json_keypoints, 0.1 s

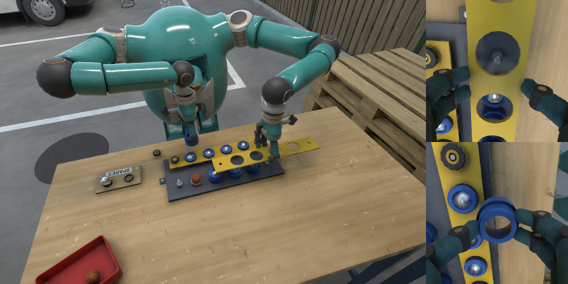R 318 -32 948, 0 -1 -100, -100 1 0, 34, tips 0 -26 145, 12 26 146, -12 25 146. L 462 190 936, -2 1 -100, 100 1 -2, 52, tips 0 34 145, 12 -35 146, -12 -35 146. Base. Camera 924 -73 1493, -70 14 -70, 24 97 -5
{"right": {"points": [317.8, -31.0, 1067.6, 345.4, -32.0, 947.7, 291.3, -31.5, 947.4], "thumb": [0.0, -25.9, 144.7], "index": [11.5, 25.9, 146.4], "middle": [-11.5, 24.7, 146.4]}, "left": {"points": [463.6, 188.8, 1056.4, 497.5, 189.9, 935.8, 425.9, 189.5, 937.0], "thumb": [0.0, 33.8, 144.7], "index": [11.5, -34.9, 146.2], "middle": [-11.5, -34.9, 146.3]}, "base": [0.0, 0.0, 0.000]}

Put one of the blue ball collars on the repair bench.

{"right": {"points": [287.2, -27.3, 1052.4, 307.2, -28.2, 932.5, 268.1, -27.8, 932.4], "thumb": [0.0, -9.9, 139.7], "index": [11.5, 11.4, 142.4], "middle": [-11.5, 12.2, 142.9]}, "left": {"points": [463.7, 188.7, 1057.3, 490.1, 189.7, 936.9, 433.7, 189.4, 937.8], "thumb": [0.0, 4.7, 135.6], "index": [11.5, -9.5, 139.7], "middle": [-11.5, -9.9, 140.3]}, "base": [0.1, 0.0, 0.000]}
